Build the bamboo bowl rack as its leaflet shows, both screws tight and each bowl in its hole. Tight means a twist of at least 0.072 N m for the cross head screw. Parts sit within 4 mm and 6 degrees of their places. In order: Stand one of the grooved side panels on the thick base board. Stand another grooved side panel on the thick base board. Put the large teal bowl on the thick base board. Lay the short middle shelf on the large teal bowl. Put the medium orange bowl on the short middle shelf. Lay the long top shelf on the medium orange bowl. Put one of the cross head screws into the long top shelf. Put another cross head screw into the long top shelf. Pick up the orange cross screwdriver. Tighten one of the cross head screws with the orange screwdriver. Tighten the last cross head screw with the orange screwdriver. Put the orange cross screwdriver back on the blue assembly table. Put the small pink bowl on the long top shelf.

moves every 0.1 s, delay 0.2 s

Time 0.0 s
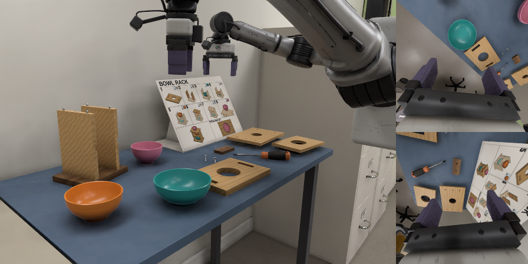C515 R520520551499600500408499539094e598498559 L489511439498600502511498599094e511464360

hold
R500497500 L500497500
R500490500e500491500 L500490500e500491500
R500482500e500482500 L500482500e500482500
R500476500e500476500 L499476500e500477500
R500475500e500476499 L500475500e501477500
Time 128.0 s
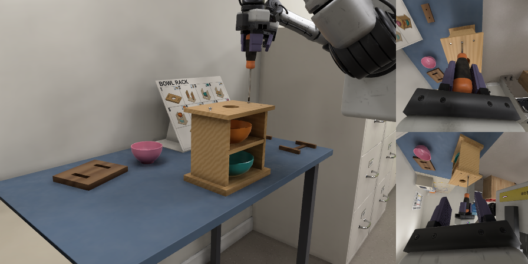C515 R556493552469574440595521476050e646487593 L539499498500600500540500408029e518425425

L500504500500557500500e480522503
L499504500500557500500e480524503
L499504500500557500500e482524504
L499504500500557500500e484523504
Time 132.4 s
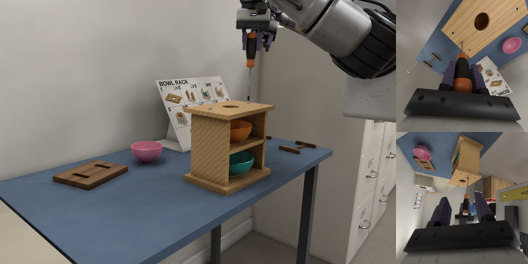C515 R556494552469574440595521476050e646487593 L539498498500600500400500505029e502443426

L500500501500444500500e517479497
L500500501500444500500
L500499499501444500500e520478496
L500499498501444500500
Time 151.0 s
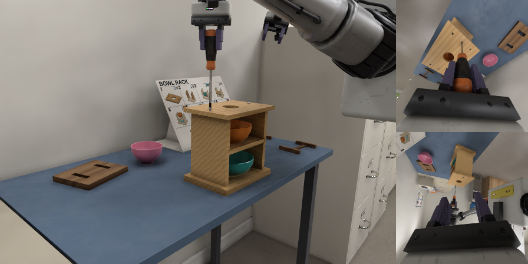C515 R571486569469574440595521476050e659487592 L508498465501600500405501532029e493458385

L500505500500556500500e495512500
L501505498501556501500e496512502
L501505499501556501500e495512500
L499505500500556500500e495512501
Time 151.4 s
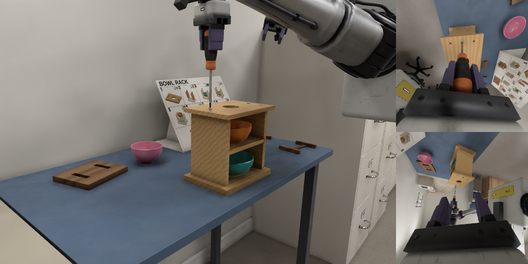C515 R571486569469574440595521476050e659487592 L508498465501600500458501591029e491462386

L499505500500556500500e496511503
L501505500500556501500e496511502
L501505500500556501500e496511502
L499505500500556500500e496511502
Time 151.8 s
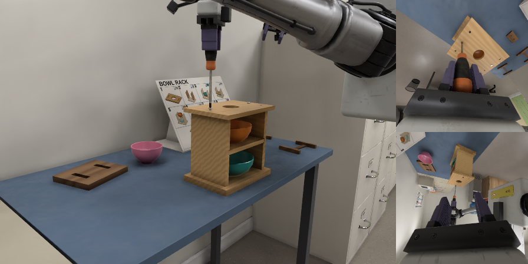C515 R571486569469574440595521476050e659487592 L508498465501600500538500593029e489467386

L500505500500552500500e496511500
L500505500500533500500
hold
hold
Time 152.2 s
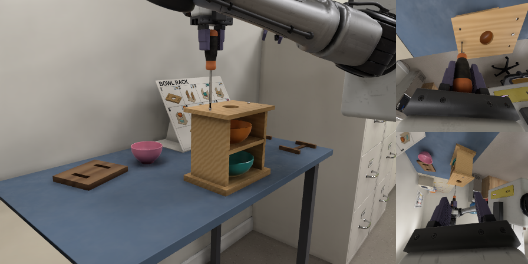C515 R571486569469574440595521476050e659487592 L508498465500600500593500537029e488470388

L501505500500501501500
hold
L501504500
L500499500500500500500
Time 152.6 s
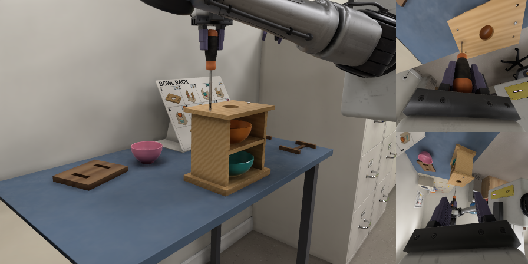C515 R571486569469574440595521476050e659487592 L508498465500600500596500527029e488471388

L500495500500496500500
L500494500500477500500
L500497500500456500500e503491497
L500499500500446500500
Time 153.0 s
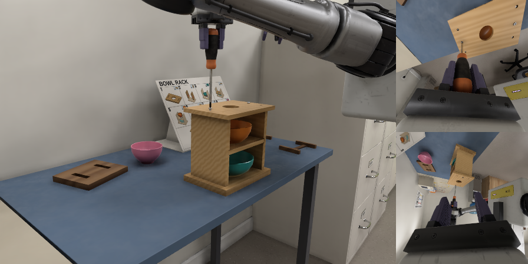C515 R571486569469574440595521476050e659487592 L508497465500600500594500533029e488471388

L500499500500445500500e504489497
L500500500500445500500
L500500501500444500500e504489497
L501500500500444500500
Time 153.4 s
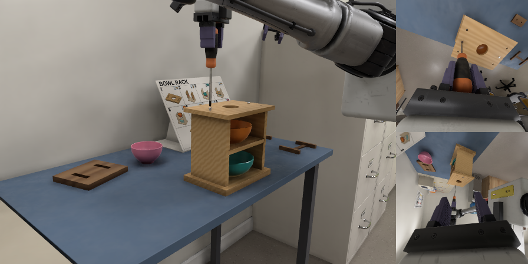C515 R571486569469574440595521476050e659487592 L508497465500600500553500585029e489467387

L500499500500444500500
L500500500500444500500e505489498
L500500501500445500500
L500500501500445500500e506488498
